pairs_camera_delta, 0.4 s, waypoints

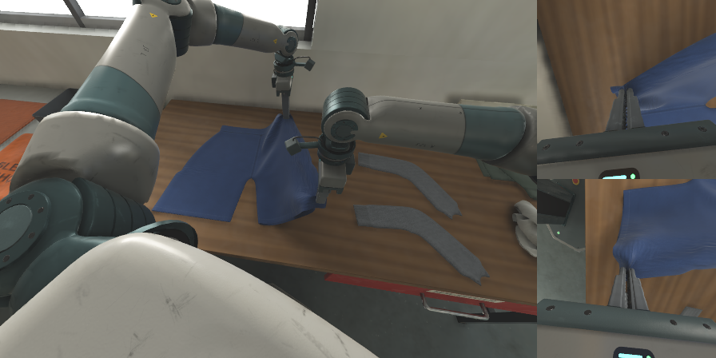R 142 49 540, 6 60 80, 15 -80 58, 5. L 72 -260 805, 11 60 80, -16 80 -58, 3. Base. Head 32 54. Camera 1434, 0 -58 -81

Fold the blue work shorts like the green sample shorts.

R: position x=-42 y=-36 z=-37 rotation rx=+0.0 ry=+0.9 rz=-0.6 grip=-5 | L: position x=-49 y=-25 z=-20 rotation rx=-0.2 ry=+2.3 rz=-1.7 grip=+2 | base forward=+0 left=+0 turn_left=+0.0
